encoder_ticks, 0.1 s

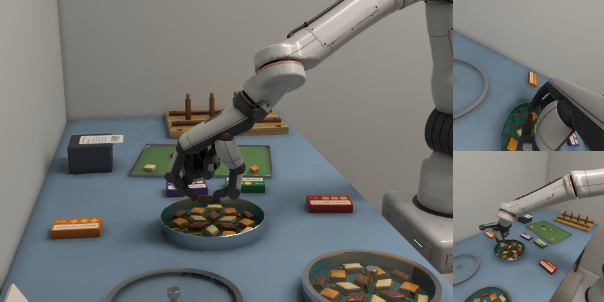R joints -20 11 107 -50 44 54, 653 142 86, 0 0 -100, 94 -34 0, 14, tips 24 41 155, 25 90 157, 9 63 91, -15 60 82, -31 59 74. Torso joints 377. Base. Camera 777 1225 526, -14 -94 -30, -99 15 0
1823,2178,3262,1482,2552,2658,14,24,41,155,25,90,157,9,63,91,-15,60,82,-31,59,74,377,0,0,2048

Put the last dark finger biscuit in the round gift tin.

1809,2200,3292,1471,2479,2700,0,24,45,153,26,87,155,9,64,92,-15,60,82,-30,59,74,377,0,0,2048
